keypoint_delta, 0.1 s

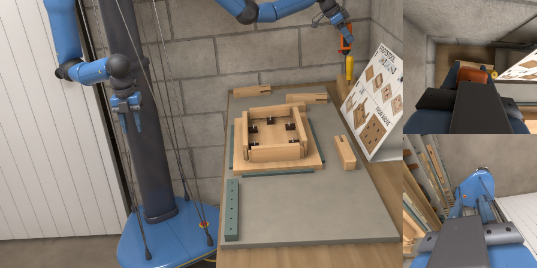R -315 586 1287, 0 100 0, -100 0 7, 40. L 557 503 1751, 49 86 -10, -20 0 -98, 46. Base. Camera 753, -6 44 89, 99 13 0

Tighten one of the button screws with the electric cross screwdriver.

R500500500499500500499500500 L470462475503500510499500491 B500500500
